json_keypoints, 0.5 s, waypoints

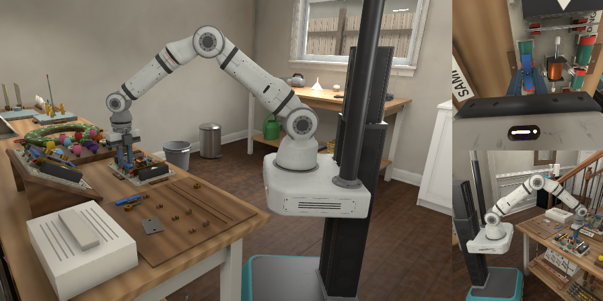R 685 13 44, 0 0 -100, -70 -71 0, 21. Base. Camera 257 1040 459, 5 -94 -33, -100 -6 0
{"arm": {"points": [684.8, 13.2, 164.3, 699.4, 28.1, 44.3, 670.4, -1.2, 44.3]}, "base": [0.0, 0.0, 0.000]}

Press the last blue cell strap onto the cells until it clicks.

{"arm": {"points": [665.3, 63.8, 214.8, 694.3, 92.8, 94.9, 636.7, 35.4, 94.7]}, "base": [0.2, 0.0, 0.000]}
